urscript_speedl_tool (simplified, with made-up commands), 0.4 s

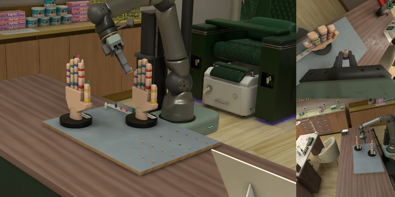R -59 429 1673, 49 81 -33, 10 -43 -90, 18. Base. Camera 670, 1 30 95, 100 -3 0

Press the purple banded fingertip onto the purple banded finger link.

speedl(in_tool([0.028, -0.030, -0.077, -0.49, 0.27, 0.45]), a=5)
rq_move(254)
set_base([0.000, 0.000, 0.000])
